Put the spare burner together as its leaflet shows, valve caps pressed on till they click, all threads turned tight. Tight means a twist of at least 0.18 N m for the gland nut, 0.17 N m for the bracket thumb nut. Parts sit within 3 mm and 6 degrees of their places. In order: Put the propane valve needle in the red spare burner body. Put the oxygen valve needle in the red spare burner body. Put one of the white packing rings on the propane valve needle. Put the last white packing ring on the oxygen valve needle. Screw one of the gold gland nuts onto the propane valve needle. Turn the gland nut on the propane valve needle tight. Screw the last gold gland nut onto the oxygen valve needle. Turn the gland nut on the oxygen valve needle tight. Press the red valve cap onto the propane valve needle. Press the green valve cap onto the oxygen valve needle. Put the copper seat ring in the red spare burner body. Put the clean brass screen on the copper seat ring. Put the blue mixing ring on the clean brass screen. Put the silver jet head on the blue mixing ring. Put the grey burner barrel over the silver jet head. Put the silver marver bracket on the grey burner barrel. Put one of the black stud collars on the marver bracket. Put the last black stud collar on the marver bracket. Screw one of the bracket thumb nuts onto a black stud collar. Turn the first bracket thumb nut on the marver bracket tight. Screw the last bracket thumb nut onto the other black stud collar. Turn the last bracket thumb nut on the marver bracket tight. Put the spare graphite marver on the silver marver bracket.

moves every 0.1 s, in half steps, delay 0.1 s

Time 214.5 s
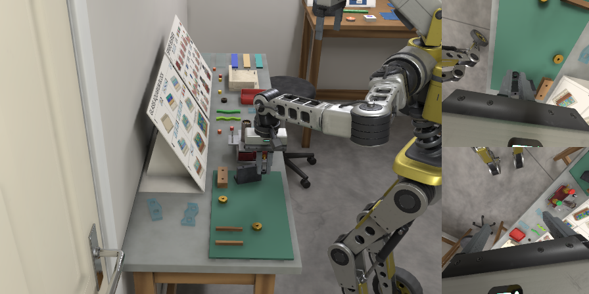C531 R586634644500600500438500421110e642592688 L531699550500600500400500501014e579636497

L486476608
L486476608
L486476608
L486476608
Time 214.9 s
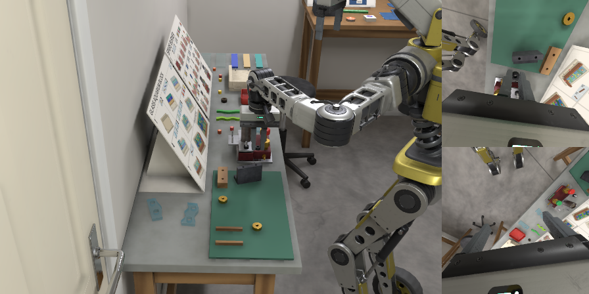C531 R586634644500600500438500421110e642592688 L528694573500600500400500500014e561643510

L486476608
L486476608e435514593
L484476609e444506594
L484480609
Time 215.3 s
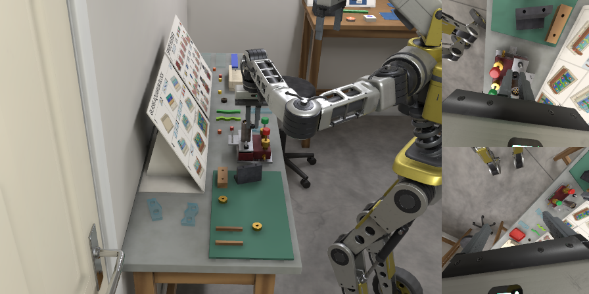C531 R586634644500600500438500421110e642592688 L524689597500600500400500500014e547646530

L487490606
L489512588
L492536563
L496550534
